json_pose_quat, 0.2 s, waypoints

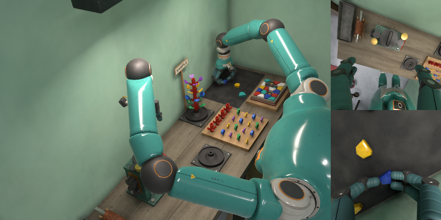R 436 -640 6, 0 0 -100, 73 68 0, 20, tips 0 -20 130, 12 17 131, -12 16 131. L 501 79 308, 0 0 -100, 0 -100 0, 126, tips 0 75 145, 12 -74 147, -12 -74 147. Base. Camera 78 821 1080, 34 -70 -63, -93 -34 -13
{"right": {"position": [0.436, -0.640, 0.006], "rotation": [0.001, 0.399, 0.917, 0.000], "gripper": 0.020, "thumb": [0.000, -0.020, 0.130], "index": [0.012, 0.017, 0.131], "middle": [-0.012, 0.016, 0.131]}, "left": {"position": [0.501, 0.079, 0.308], "rotation": [0.001, 1.000, 0.002, -0.001], "gripper": 0.126, "thumb": [0.000, 0.075, 0.145], "index": [0.012, -0.074, 0.147], "middle": [-0.012, -0.074, 0.147]}, "base": [0.000, 0.000, 0.000]}

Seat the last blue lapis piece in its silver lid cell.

{"right": {"position": [0.436, -0.640, 0.007], "rotation": [0.001, 0.395, 0.919, 0.000], "gripper": 0.019, "thumb": [0.000, -0.019, 0.128], "index": [0.012, 0.016, 0.130], "middle": [-0.012, 0.016, 0.129]}}
